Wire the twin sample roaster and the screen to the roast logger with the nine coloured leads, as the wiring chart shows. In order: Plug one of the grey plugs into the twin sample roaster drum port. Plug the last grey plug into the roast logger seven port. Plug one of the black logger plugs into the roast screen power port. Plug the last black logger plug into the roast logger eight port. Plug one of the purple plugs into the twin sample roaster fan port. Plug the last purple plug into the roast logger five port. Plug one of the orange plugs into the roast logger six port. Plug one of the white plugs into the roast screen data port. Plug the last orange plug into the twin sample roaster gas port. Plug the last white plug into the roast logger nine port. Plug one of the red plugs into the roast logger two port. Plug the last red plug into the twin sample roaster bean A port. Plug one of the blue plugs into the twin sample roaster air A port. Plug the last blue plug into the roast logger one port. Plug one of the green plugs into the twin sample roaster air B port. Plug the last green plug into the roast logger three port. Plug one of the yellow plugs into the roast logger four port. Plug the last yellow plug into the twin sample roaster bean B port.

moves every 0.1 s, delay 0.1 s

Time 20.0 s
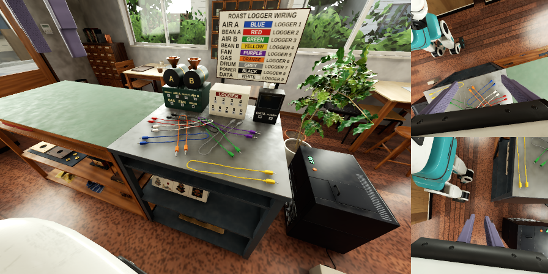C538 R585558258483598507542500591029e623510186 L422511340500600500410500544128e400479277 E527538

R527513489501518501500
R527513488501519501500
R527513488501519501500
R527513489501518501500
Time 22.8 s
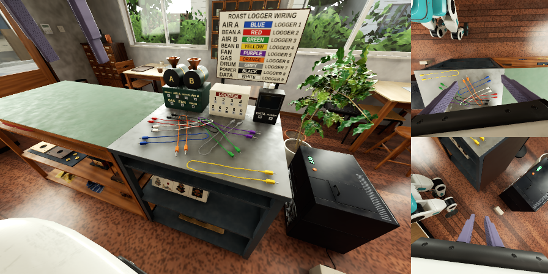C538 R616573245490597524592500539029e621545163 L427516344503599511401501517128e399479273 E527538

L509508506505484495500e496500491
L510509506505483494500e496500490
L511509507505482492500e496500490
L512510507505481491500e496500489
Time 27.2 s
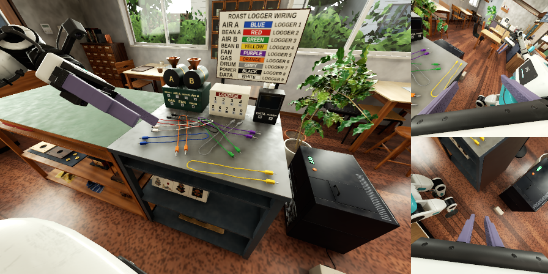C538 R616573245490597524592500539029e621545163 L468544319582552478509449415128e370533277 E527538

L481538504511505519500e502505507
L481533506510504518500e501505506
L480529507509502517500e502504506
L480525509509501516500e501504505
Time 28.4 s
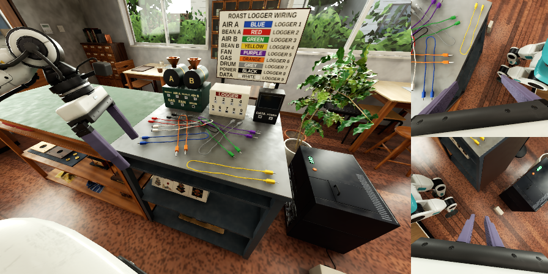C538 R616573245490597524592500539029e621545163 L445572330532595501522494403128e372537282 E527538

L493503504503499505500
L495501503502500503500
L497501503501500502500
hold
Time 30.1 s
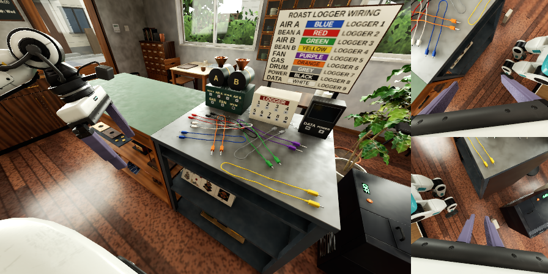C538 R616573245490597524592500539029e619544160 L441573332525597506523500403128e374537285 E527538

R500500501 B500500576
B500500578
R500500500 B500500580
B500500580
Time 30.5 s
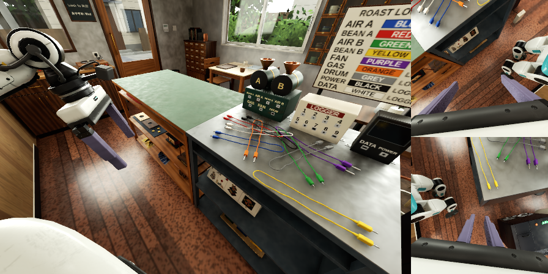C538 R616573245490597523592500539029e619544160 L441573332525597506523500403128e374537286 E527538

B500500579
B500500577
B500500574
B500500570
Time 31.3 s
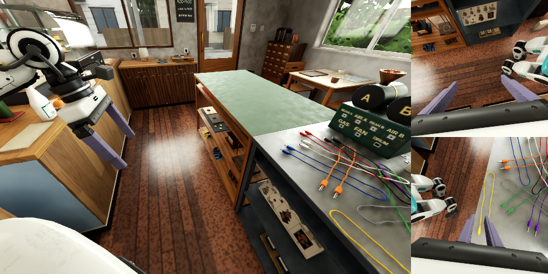C538 R616573245490597523592500539029e620544161 L441573332525597506523500403128e374537285 E527538

R500500499 B500500540
L501500500 B500500532
B500500523
R501500500 B500500514
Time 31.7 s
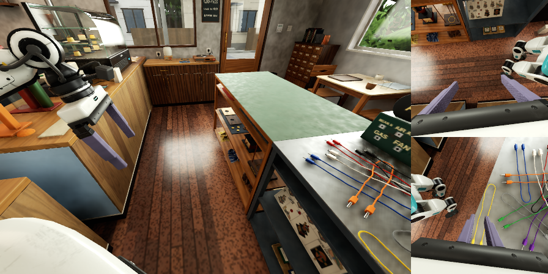C538 R616573245490597524592500539029e620544162 L442573332525597506523500403128e373537283 E527538

R501500499 L501500500
B506500500
B515500499
L500501502500500500500 B526500500
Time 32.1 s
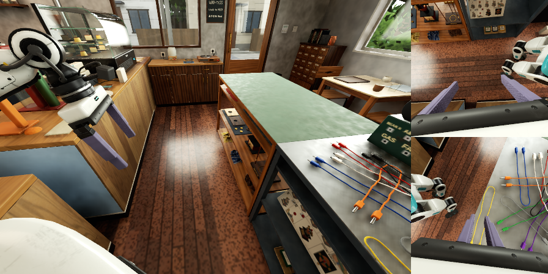C538 R616573245490597524592500539029e620545163 L442573332525597506523500403128e372537282 E527538

B537500500
B546500500
B553500500
B558500500
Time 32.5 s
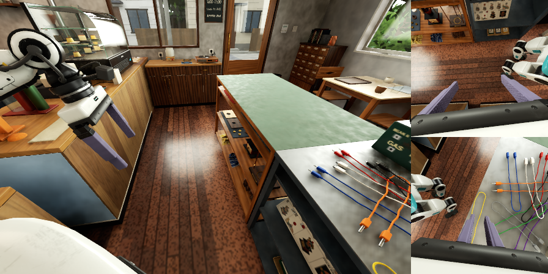C538 R616573245490597524592500539029e619545161 L442573332525597506523500403128e371537280 E527538

B562500500
B564500500
B565500500
B564500500
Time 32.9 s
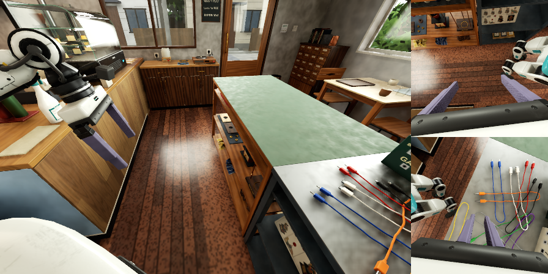C538 R616573245490597524592500539029e619545160 L442573332525597506523500403128e371537279 E527538

B560500500
B555500500
B549500500
B541500499
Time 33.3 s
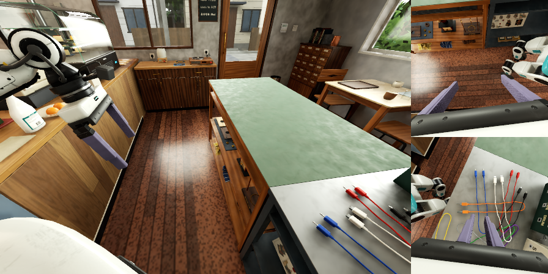C538 R616573245490597524592500539029e619545161 L442573332525597506523500403128e371537280 E527538

B531500499
B521500500
B510500500
B502500496
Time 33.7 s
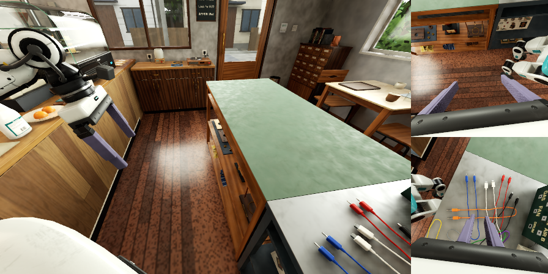C538 R616573245490597523592500539029e620545162 L442573332525597506523500403128e372537282 E527538

B499500486
B500500472
L502500500 B500500459
R501500499 L502500501 B501500448
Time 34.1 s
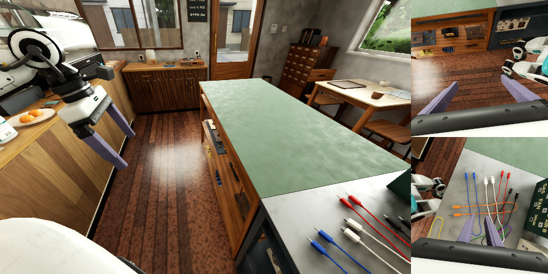C538 R616573245490597524592500539029e622545165 L442573332525597506523500403128e371537280 E527538

R500500498 B501500439
B500500432
L501500500 B500500428
R500500499 B500500428
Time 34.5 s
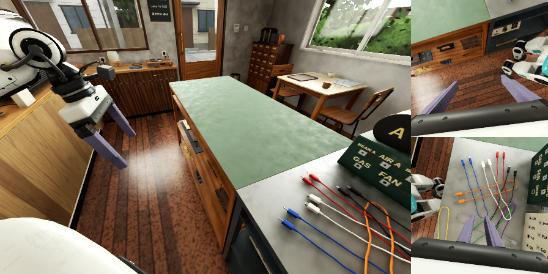C538 R616573244490597524592500539029e622545167 L442573332525597506523500403128e370537279 E527538

B500500430
B500500435
B500500443
L499500500 B500500453
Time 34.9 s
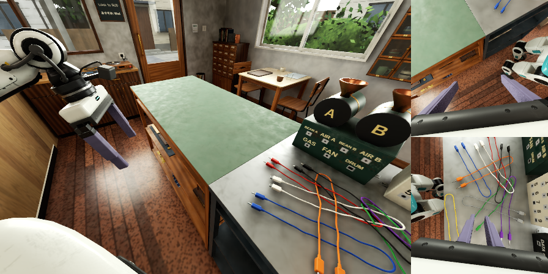C538 R616573244490597524592500539029e621545166 L442573332525597506523500403128e371537280 E527538

R500500501 B500500464
B500500478
L499500500 B500500491
R499500501
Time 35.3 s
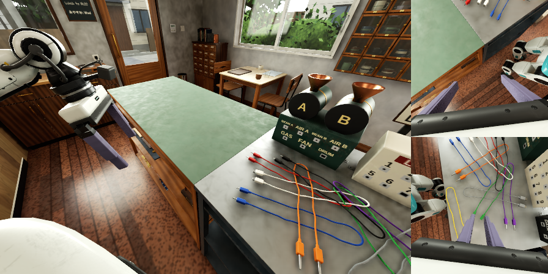C538 R616573244490597524592500539029e620545163 L442573332525597506523500403128e372537283 E527538

L499500499
hold
hold
hold
E492500
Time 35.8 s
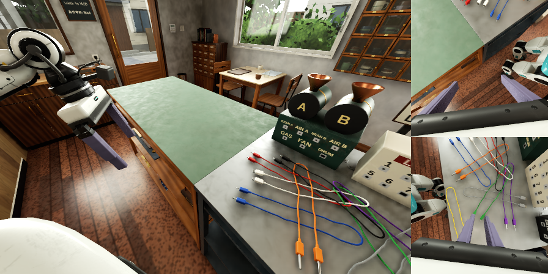C538 R616573245490597524592500539029e621545163 L442573332525597506523500403128e372537282 E527538

E471501
E439503
E406504
E381505
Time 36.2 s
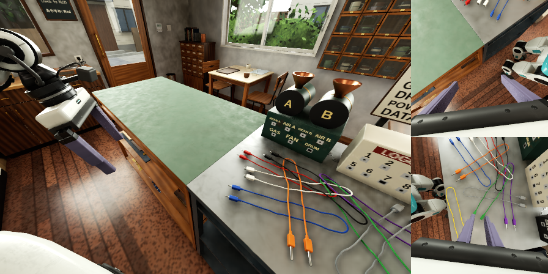C538 R614573257487597522587500549029e627545177 L431573325525597509534500406128e367537268 E520538

E368506
E369506
E384505
E412504
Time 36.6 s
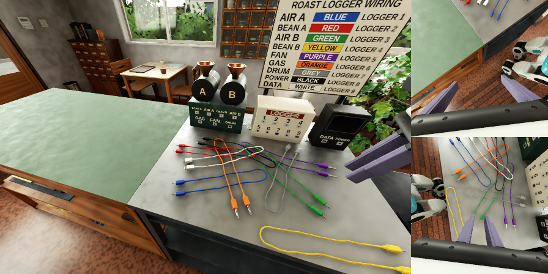C540 R583573313478597513549500587029e636544251 L392573275517597520577500437128e367537194 E489539

E447502
hold
hold
hold
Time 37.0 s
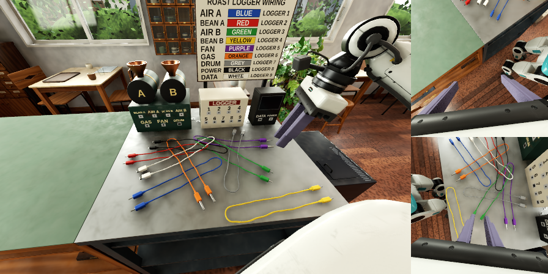C540 R555572334475597505520500598029e624544291 L383572241510597524593500463128e384536156 E472540

hold
hold
hold
R497500506500505501500
R494500513501510502500
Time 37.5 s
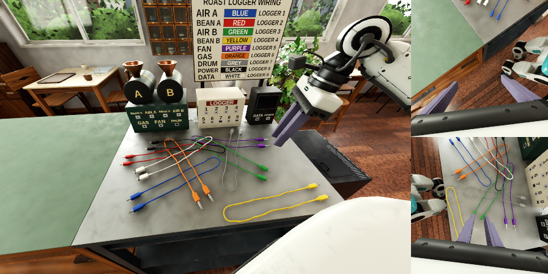C540 R553572335475597505520500598029e623544292 L383572240510597524593500464128e385536155 E471540

R492501517501513503500
R492502520501516504500
R491505521502517504500
R491506520503517504500
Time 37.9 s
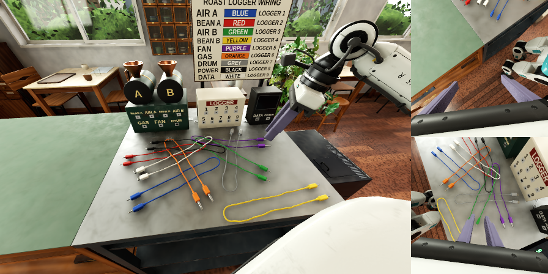C540 R550573343472595512541500591029e623542293 L383572240509597524593500464128e385536155 E471540

R491507519503517504500
R491508520503516504500
R491508520503516504500
R492508519503517503500
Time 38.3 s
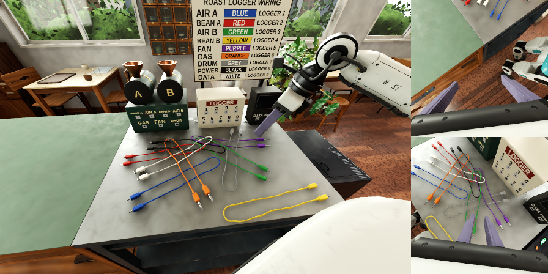C540 R546577352471593523563500578029e622540294 L383572240509597524593500464128e385536155 E471540

R492509519503517503500
R491509520504517503500
R491509519504516503500
R491509519504516502500
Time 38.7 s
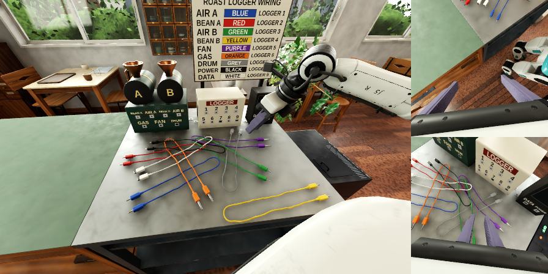C540 R542581360475590535581500558029e621537297 L383572240509597524593500464128e385536155 E471540

R492510519504517502500
R492511519504517502500
R492510518504517502500
R492510518505517502500
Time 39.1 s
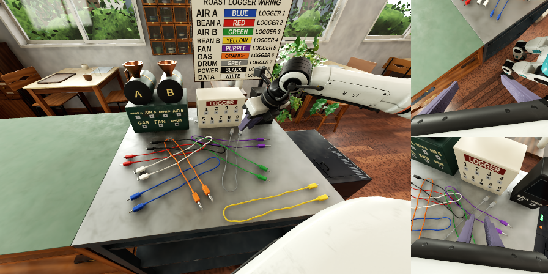C540 R538585369483587545593500536029e617532302 L383572240509597524593500464128e385536155 E471540

R492511518505516501500
R493512518504517501500
R493513517504517501500e477494521
R493514516504517500500e475499522
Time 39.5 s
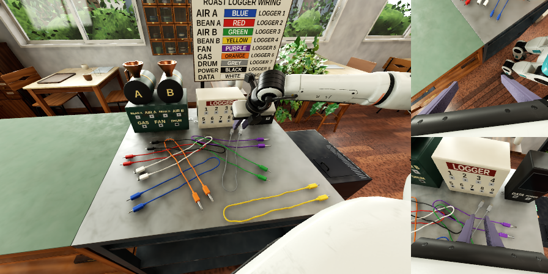C540 R535590377495584554600500510029e609526310 L383572240509597524593500464128e385536155 E471540

R493516515505517500500
R493516514505516500500
R495514511504513500500
R496511508503510500500
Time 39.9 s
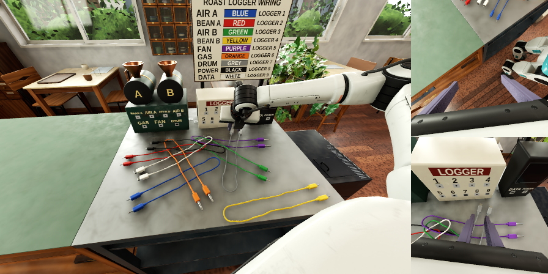C540 R532598384509580559599500485029e596525320 L383573240509597524593500464128e385536155 E471540

R498506504502506500500
R499503502501503500500
hold
hold
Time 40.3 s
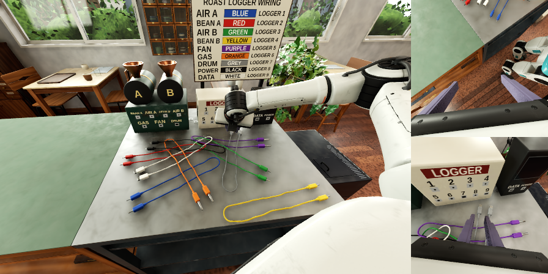C540 R531600385514579560597500477029e590526324 L383573240509597524593500464128e385536155 E471540

hold
R501506509500505500500
R502513517500510500500
R502517519500510500500
R503516517500508500500
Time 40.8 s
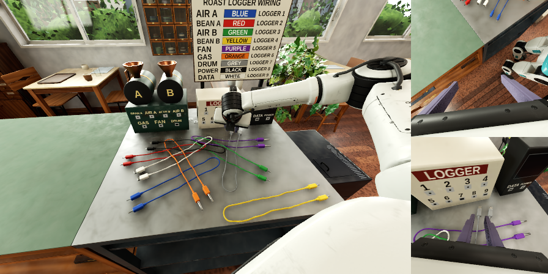C540 R531603389519579559595500469029e586527326 L383572240509597524593500464128e385536155 E471540

R503513514500505500500
R503511511
R503511509
R504511507e498503501
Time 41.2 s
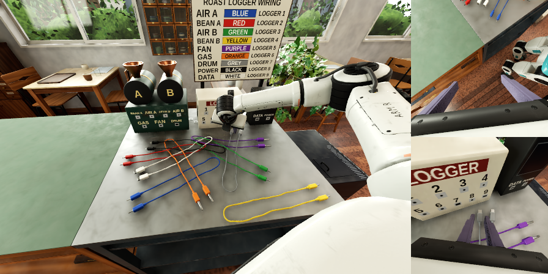C540 R533609396524579557592500462029e581529328 L383573240509597524593500464128e385536155 E471540

R502506504e497499501
hold
R500500500
hold
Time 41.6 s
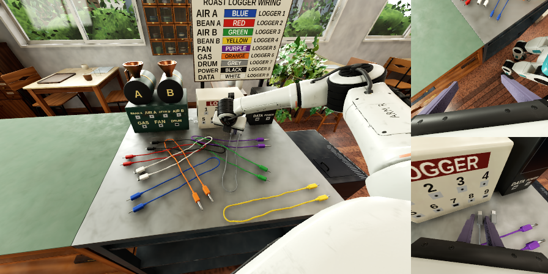C540 R533612398523579557592500462029e580530329 L383573240509597524593500464128e385536155 E471540

hold
R500502500
R500503500
R500503500
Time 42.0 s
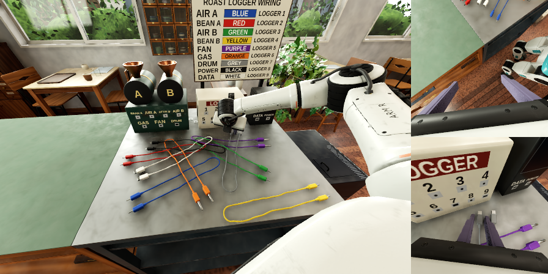C540 R534613398523579557592500462029e580530329 L383573240510597524593500464128e385536155 E471540

R500502500500500500497
hold
R500502500499500500497
hold
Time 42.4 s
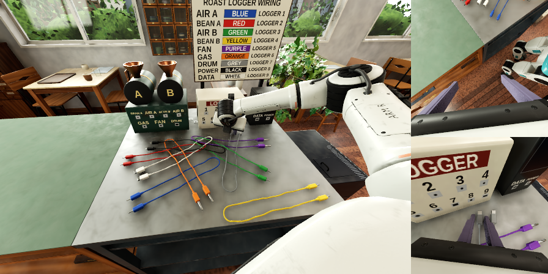C540 R534613398524579557592500462026e580530329 L383573240510597524593500464128e385536155 E471540

R500502500500500500500
hold
hold
R500501499
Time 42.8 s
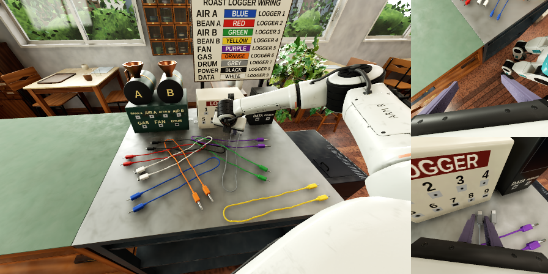C540 R534613398524579557592500462025e580530329 L383573240510597524593500464128e385536155 E471540

R499499498500500500474
hold
hold
hold
hold
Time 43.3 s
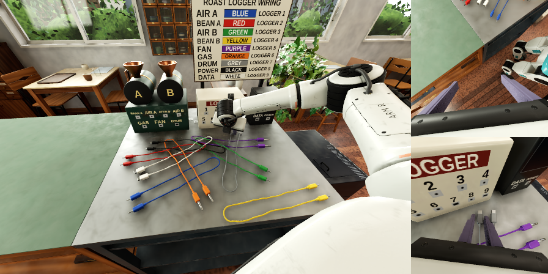C540 R533613397524579557592500462024e580530329 L383573240510597524593500464128e385536155 E471540

hold
hold
hold
R497490492
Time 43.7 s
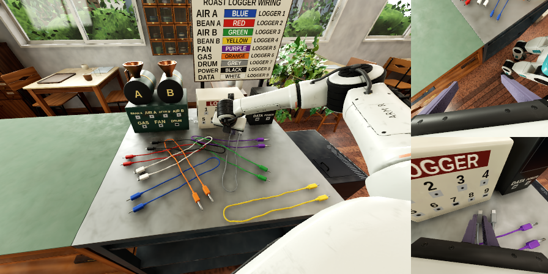C540 R533613397524579557592500462016e580530329 L383573240510597524593500464128e385536155 E471540

R492479482
R488470476500497500500
R485465473499495500500
R480465472499493500500
